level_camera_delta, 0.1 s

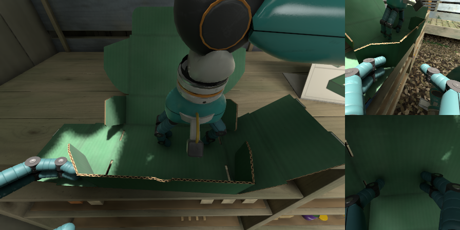R 32 241 193, -2 98 21, -100 -3 5, 66, tips 0 -42 146, 12 41 147, -12 40 146. L -154 224 70, 87 34 35, 38 0 -93, 65, tips 0 42 145, 12 -38 146, -12 -41 146. Base. Head 0 42. Camera 1042, 0 67 74, 100 0 0

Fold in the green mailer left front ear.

R502512500500500500507t500498501i500509501m500500500 L529496521500504500502t500500500i500497500m500501500 B500500500
